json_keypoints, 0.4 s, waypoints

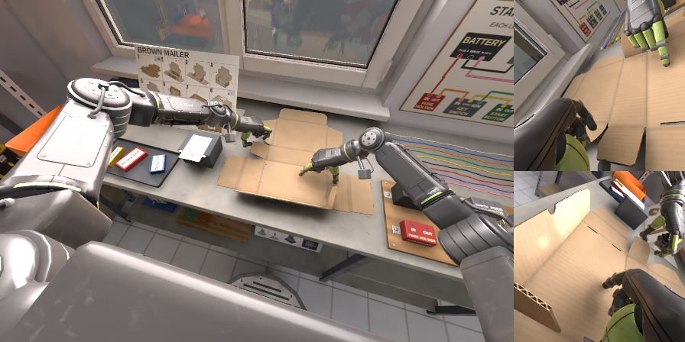R 526 -80 12, -1 0 -100, 0 100 0, 74, tips 16 -14 122, 16 107 122, 6 44 75, -10 40 67, -22 39 60. L 607 165 38, 13 -18 -98, -57 79 -22, 27, tips 16 -17 107, 16 -75 108, 6 -44 75, -10 -40 66, -21 -39 60. Base. Head 16 54. Camera 90 21 594, 56 16 -81, 28 -96 0
{"right": {"points": [526.5, -80.1, 132.0, 525.4, -127.5, 12.2, 525.7, -33.5, 11.8], "thumb": [16.1, -13.6, 122.0], "index": [15.6, 107.3, 122.4], "middle": [6.2, 43.5, 74.8], "ring": [-9.7, 40.1, 66.6], "little": [-21.6, 39.2, 60.0]}, "left": {"points": [591.4, 185.7, 154.7, 594.0, 183.3, 32.4, 621.0, 146.0, 42.8], "thumb": [15.9, -17.2, 106.8], "index": [16.3, -74.8, 107.6], "middle": [6.1, -44.0, 74.6], "ring": [-9.9, -40.1, 66.4], "little": [-21.4, -39.3, 59.7]}, "base": [0.0, 0.0, 0.000], "head": [0.280, 0.947]}

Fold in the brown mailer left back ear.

{"right": {"points": [525.6, -80.2, 120.2, 523.9, -121.0, 0.6, 524.2, -41.9, -0.2], "thumb": [13.2, -7.6, 123.1], "index": [14.4, 93.7, 126.4], "middle": [6.2, 43.7, 74.6], "ring": [-9.8, 39.9, 66.2], "little": [-21.5, 38.5, 59.5]}, "left": {"points": [589.8, 170.0, 174.0, 592.9, 166.2, 52.1, 618.4, 131.0, 61.9], "thumb": [17.8, -20.0, 106.9], "index": [16.3, -76.4, 107.3], "middle": [6.1, -44.0, 74.8], "ring": [-9.9, -40.2, 65.8], "little": [-21.2, -39.5, 59.7]}, "base": [0.0, -0.1, 0.000]}
